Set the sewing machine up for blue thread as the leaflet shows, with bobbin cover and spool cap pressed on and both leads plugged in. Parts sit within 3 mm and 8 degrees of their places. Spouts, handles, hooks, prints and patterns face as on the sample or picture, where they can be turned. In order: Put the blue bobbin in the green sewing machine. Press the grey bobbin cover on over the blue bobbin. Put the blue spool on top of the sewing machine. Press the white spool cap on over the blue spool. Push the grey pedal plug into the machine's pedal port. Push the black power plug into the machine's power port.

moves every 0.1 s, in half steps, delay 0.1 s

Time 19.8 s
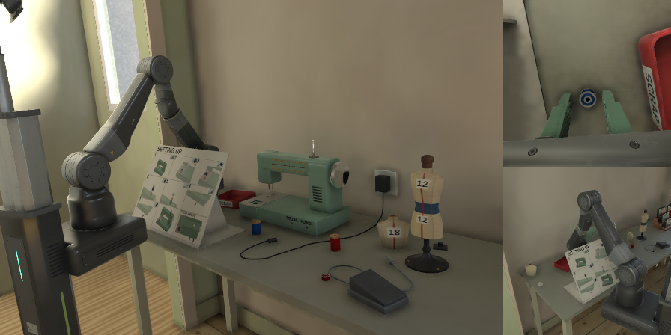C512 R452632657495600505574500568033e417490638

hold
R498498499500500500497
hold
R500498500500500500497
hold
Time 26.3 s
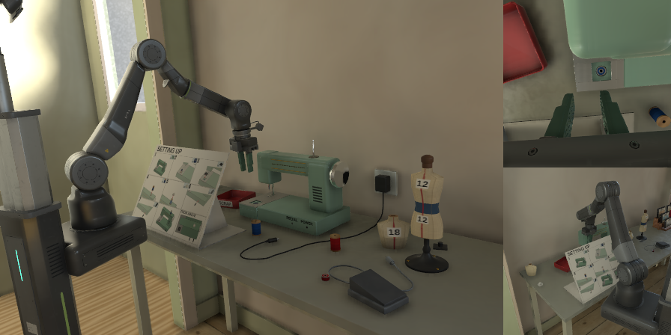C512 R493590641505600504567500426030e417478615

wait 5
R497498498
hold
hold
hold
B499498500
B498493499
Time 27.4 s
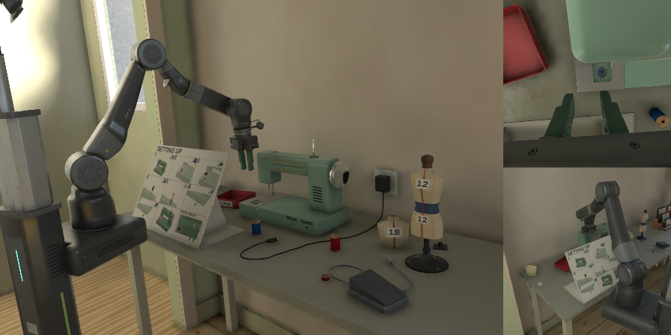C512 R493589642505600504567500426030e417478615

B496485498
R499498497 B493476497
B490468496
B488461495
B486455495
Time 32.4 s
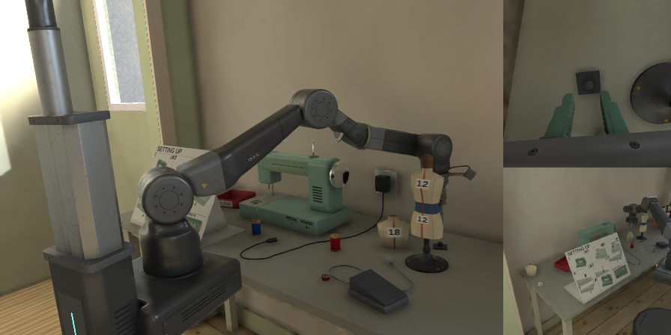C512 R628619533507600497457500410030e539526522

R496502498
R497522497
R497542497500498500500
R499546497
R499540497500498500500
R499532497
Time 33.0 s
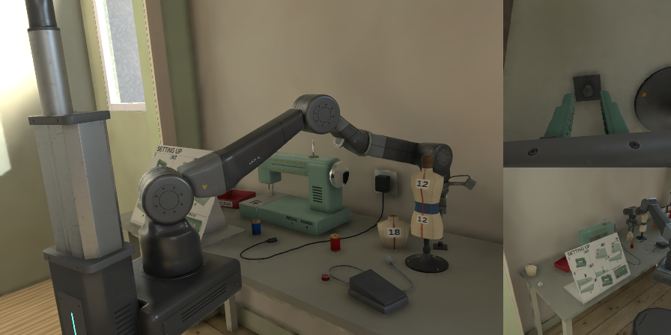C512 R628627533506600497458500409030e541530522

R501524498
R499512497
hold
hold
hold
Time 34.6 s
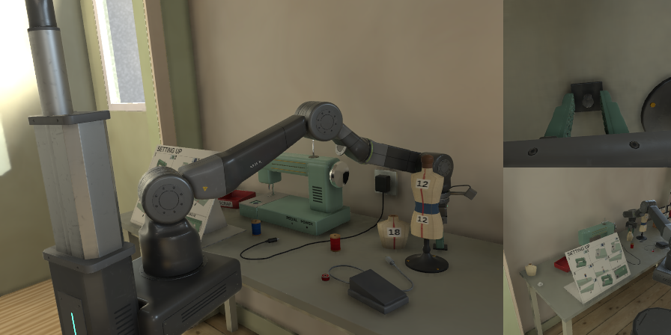C512 R629633533506600497459500409030e542534523

hold
hold
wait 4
R497474503
R494448504
R493422510
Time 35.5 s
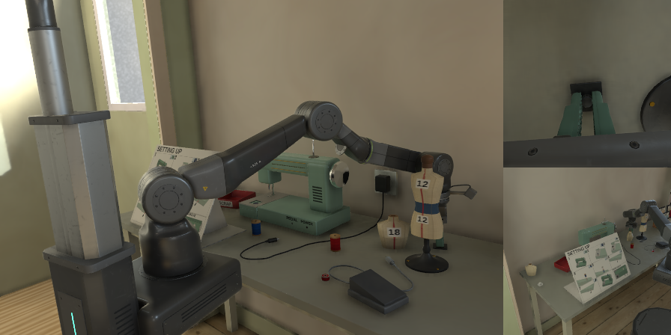C512 R629631533506600497459500409011e542533523

R494410515
R494402519500498500500
R489402519
R482402516500492500500
R471406511500486500500
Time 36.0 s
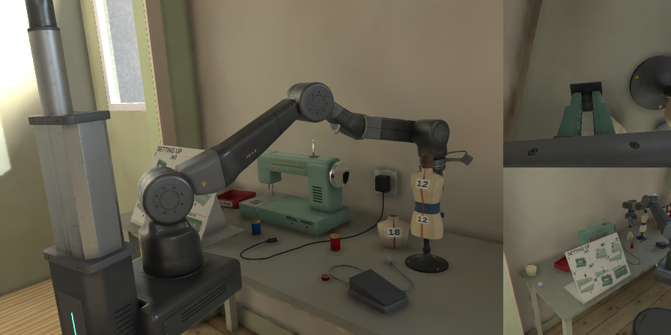C512 R627607537506600497459500409011e536520523

R458412506500480500500
R448418504500472500500
R442428499500468500500
R441438496499466502500
R443446495499468502500
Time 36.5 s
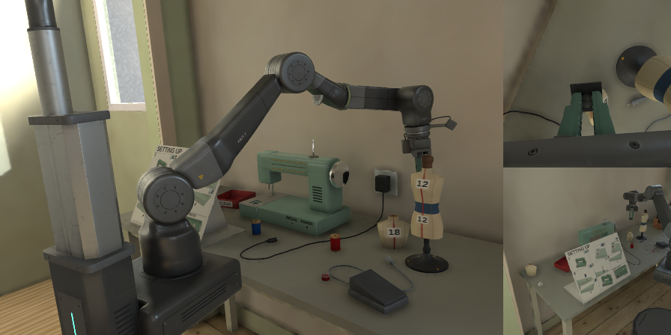C512 R616584539507600499480500402011e524500521

R449450497500472500500
R460460498500480500500
R472474499500486500500
R487488499
hold
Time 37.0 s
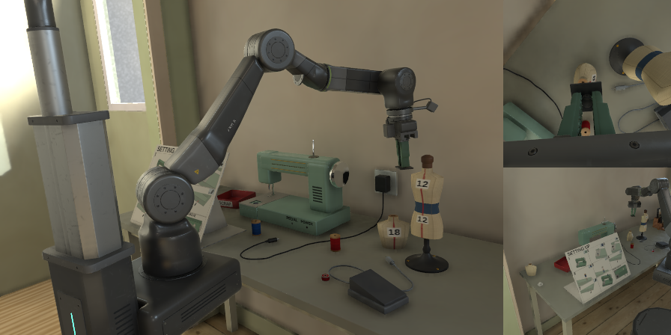C512 R604572538507600500504500400011e513488518

R496498498499500502500
hold
R497498501
R497498501501500498500 B500501500
B501505498
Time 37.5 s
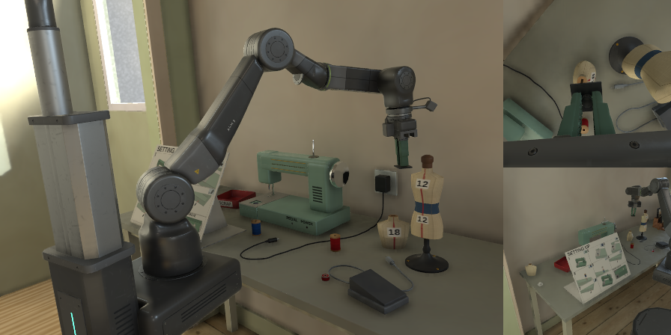C512 R604572538506600500505500400011e513488518

B502514496
B504524492
B506534489
B507543487
B508550485
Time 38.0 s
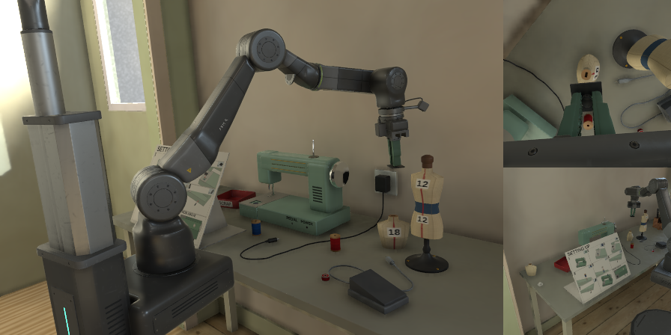C512 R598572541507600500502500400011e506487523

B509555482
B510560481
B511564480
B512565479
B512565479
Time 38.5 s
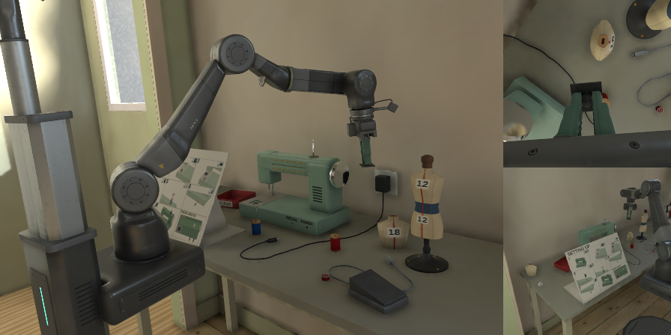C512 R580572553507600500496500400011e487488541

B511564480
B510561481
B510556482
B509551483
B507544486
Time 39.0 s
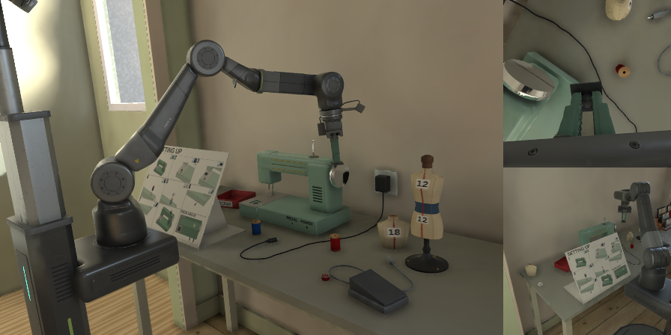C512 R561572567507600499488500401011e468488563

B506535489
B504526492
B503517494
hold
hold
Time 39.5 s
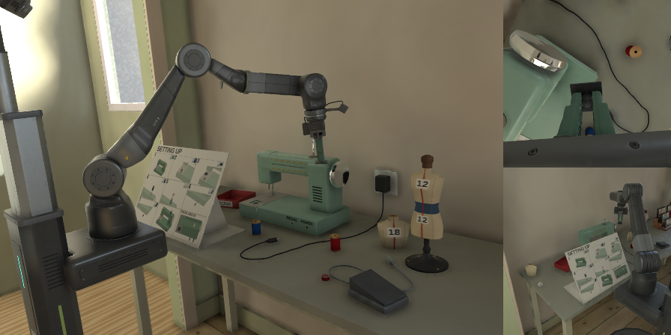C512 R552572575507600499484500401011e459488574

hold
hold
hold
R478506520500492500500
R457518538500482500500
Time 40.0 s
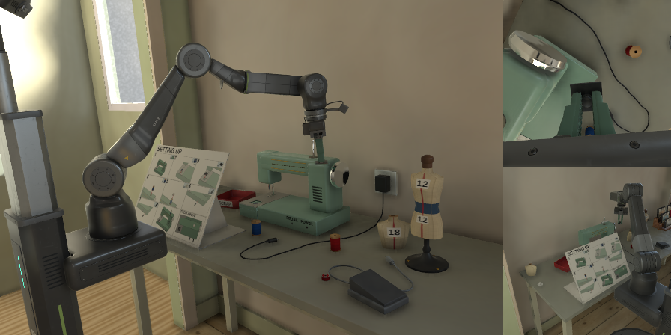C512 R552572575507600499484500401011e459488574

R440526555500472500500
R430532563500466500500
R425536568500464500500
R427536569500464500500
R429534565500464500500
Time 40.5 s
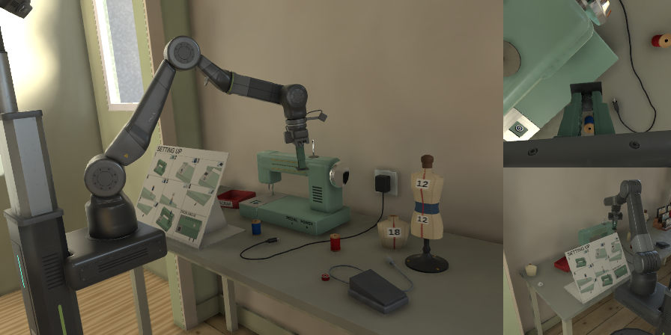C512 R537580590507600500511500401011e450481580

R432534562500464500500
R435530556500462500500
R438530555500462500500
R439530559502464500500
R438532565502466500500
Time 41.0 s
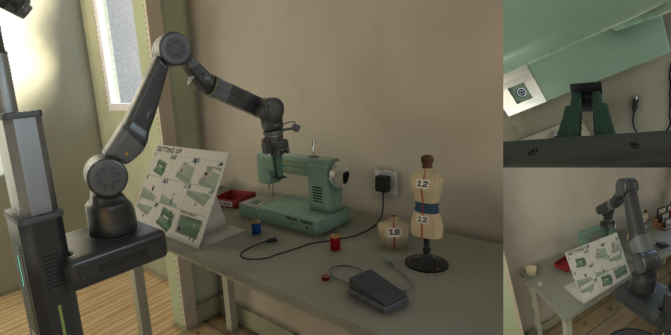C512 R519590607507600502545499411011e442477587

R438536571500470500500
R439538575500476500500
R443536576500484500500
R450532571500492500500
R464526556502496500500
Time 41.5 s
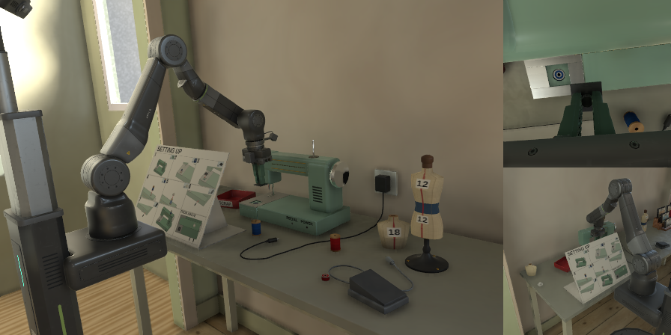C512 R503600627506600504566499425011e437478597

R478516538502498500500
R488506518
hold
hold
hold
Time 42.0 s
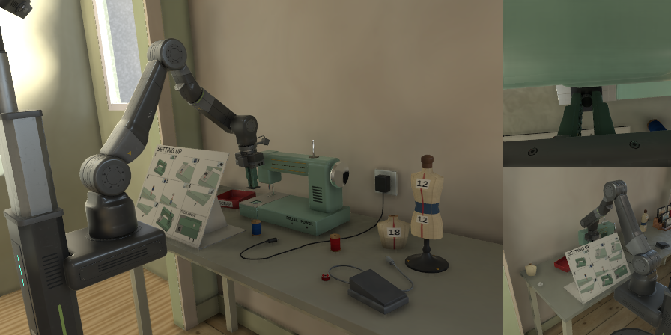C512 R497604636506600504567499426011e435480603

hold
hold
R498500498
R501500496
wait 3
R500520500
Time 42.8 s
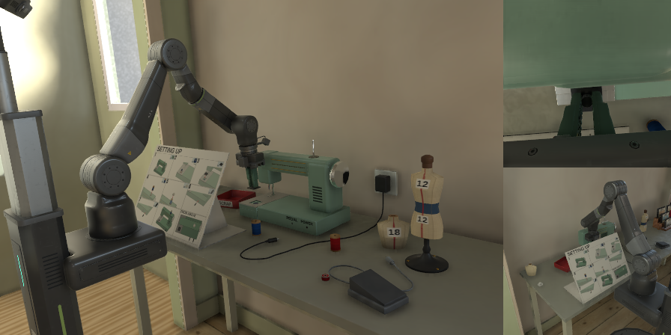C512 R497604635505600504567500426011e436480603

R500540500
R502550502
R502548502
R502536500
R500524498
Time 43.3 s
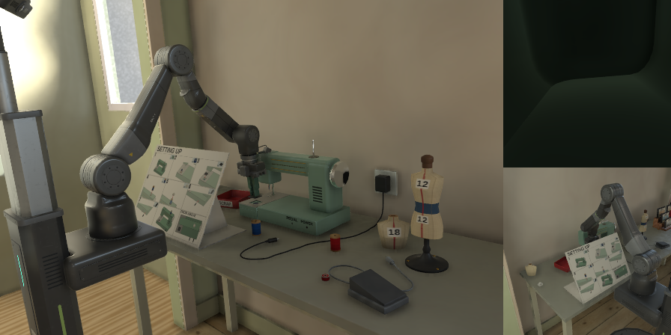C512 R498615636505600504567500426011e440486607

R498518498
R498516500
R498508500
hold
hold
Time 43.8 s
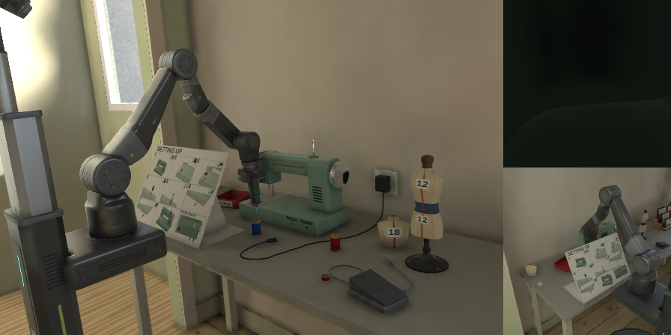C512 R498619636506600504567500426011e443488609

R498510500
R500518500
R500526500
R500534500
R500536500
hold
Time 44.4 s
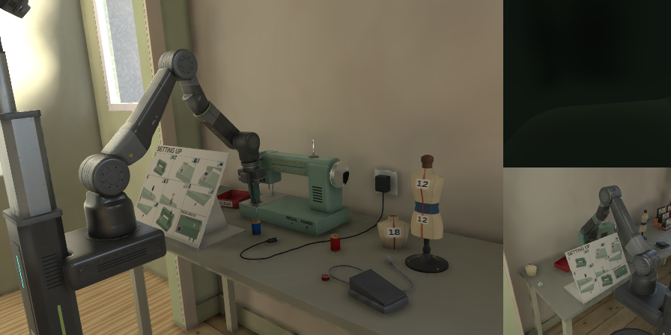C512 R498620636506600505567500426011e443489609

R500522500
R498508500
R498500498
R498496498
hold
